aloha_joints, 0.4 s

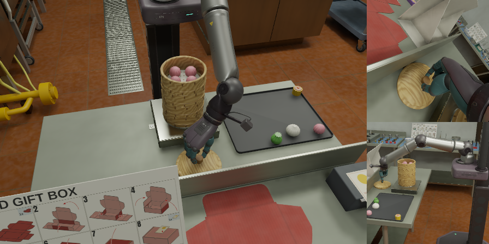R joints -16 80 -21 45 -21 49 90, 753 -14 60, 0 0 -100, 43 -90 0, 11, tips 15 28 125, 15 65 126, 6 43 74, -10 40 66, -21 39 60. Torso joints 775. Base. Camera 1258 -170 775, -68 14 -72, 21 98 0
[-0.272, 1.390, -0.370, 0.794, -0.359, 0.852, 1.578, 0.11, 0.015, 0.028, 0.125, 0.015, 0.065, 0.126, 0.006, 0.043, 0.074, -0.010, 0.040, 0.066, -0.021, 0.039, 0.060, 0.775, 0.000, 0.000, 0.000]

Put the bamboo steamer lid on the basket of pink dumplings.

[-0.278, 1.331, -0.370, 0.831, -0.357, 0.868, 1.556, 0.00, 0.016, 0.037, 0.122, 0.016, 0.057, 0.122, 0.006, 0.044, 0.069, -0.010, 0.040, 0.061, -0.020, 0.040, 0.055, 0.775, 0.000, 0.000, 0.000]
